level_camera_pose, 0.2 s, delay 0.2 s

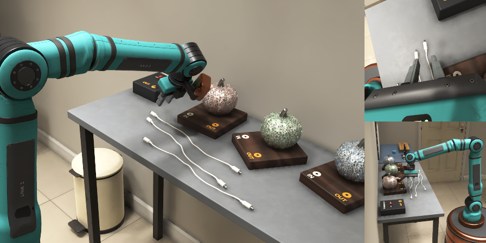R -38 688 1401, -35 84 42, 77 0 64, 28. Camera 1624, 2 48 88, 100 -3 0
R491672600465584542577500564028

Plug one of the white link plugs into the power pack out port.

R483685610466584543578500562028
